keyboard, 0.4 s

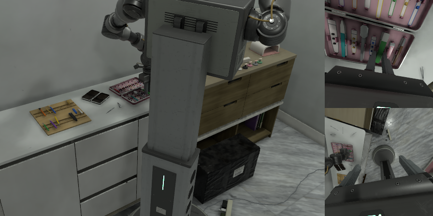R 312 556 1660, 0 100 0, 91 0 -41, 110. L -22 1036 1780, 0 100 0, 71 0 70, 17. Base. Camera 1828, 3 54 84, 100 -6 0

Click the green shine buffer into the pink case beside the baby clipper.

L> a3 r11 w5 x1
